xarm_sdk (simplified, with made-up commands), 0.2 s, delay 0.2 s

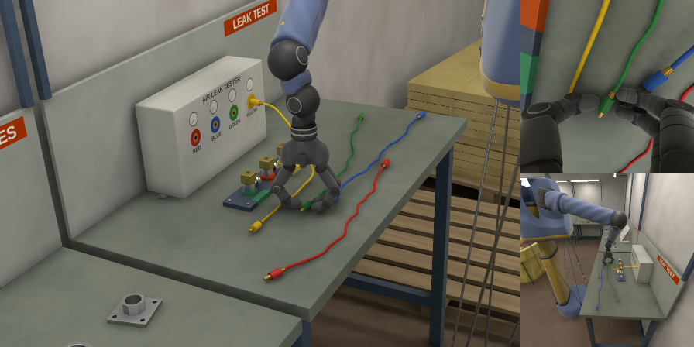R 554 -116 3, -1 6 -100, -99 -16 0, 25, tips 0 -24 159, 15 23 160, -15 23 160. Base. Camera 141 1365 852, 30 -85 -44, -95 -30 -7
arm.set_servo_cartesian([553.9, -116.2, 2.9, 179.9, 3.3, -80.8])
arm.set_gripper_position(137)
arm.move_thumb(0.0, -24.1, 158.7)
arm.move_index(15.2, 22.9, 159.6)
arm.move_middle(-15.2, 23.1, 159.9)
base.move(0.0, 0.0, 0.0)

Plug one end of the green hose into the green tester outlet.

arm.set_servo_cartesian([554.0, -118.1, 2.6, 180.1, 3.4, -80.8])
arm.set_gripper_position(129)
arm.move_thumb(0.0, -22.2, 158.7)
arm.move_index(15.2, 21.2, 160.2)
arm.move_middle(-15.2, 21.1, 159.9)
base.move(-0.1, 0.1, 0.0)
